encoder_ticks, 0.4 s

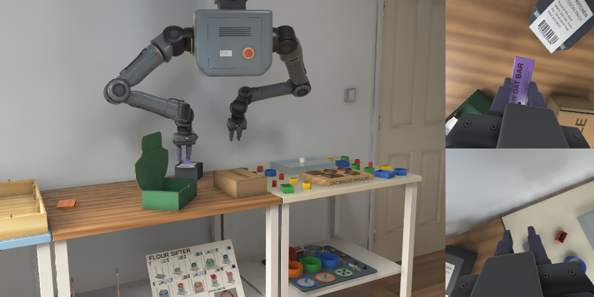R joints 48 31 -93 116 -58 -75 145, 371 -69 189, 56 3 -83, 11 -99 3, 30. L joints -31 50 -64 133 58 -64 34, 103 217 139, 20 4 -98, 28 -96 1, 33. Torso joints 687. Base. Camera -1943 304 515, 98 -13 -16, -13 -99 -2
2594,2397,990,3362,1383,1191,3695,30,1691,2622,1324,3560,2706,1318,2440,33,687,0,0,2048

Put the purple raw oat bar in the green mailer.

2597,2397,985,3361,1388,1192,3694,30,1567,2563,1283,3509,2899,1446,2550,31,687,0,0,2048
